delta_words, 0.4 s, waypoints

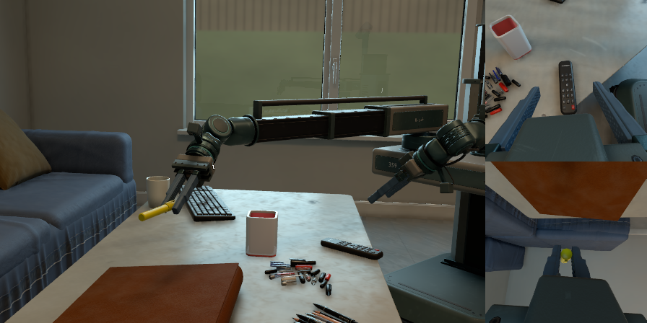R -137 273 1032, -31 53 -79, 93 0 -36, 15. L 359 311 1321, -54 69 48, 66 0 75, 80. Camera 928, 0 17 99, 100 -2 0

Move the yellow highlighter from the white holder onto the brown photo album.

R down 86 tipnear 1 close 6 L down 86 tipaway 1 tipleft 1
